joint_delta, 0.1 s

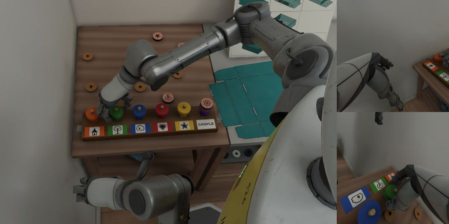R joints 32 57 -57 117 56 -47 0, 540 -192 843, 0 -2 -100, 49 87 -1, 49, tips 13 19 134, 26 83 135, 7 84 135, -11 45 67. L joints 2 7 -56 133 -34 -105 80, 410 46 926, 19 -29 -94, -86 -51 -2, 104, tips 9 10 133, 25 -112 135, 6 -113 135, -11 -113 131. Torso joints 792. Base. Camera 202 209 1718, 19 -48 -86, -88 -47 7

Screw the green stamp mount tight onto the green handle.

R611512443425815483109501t500499500i499500500m500500500r500499503 L500500500501500500500500 B500500500
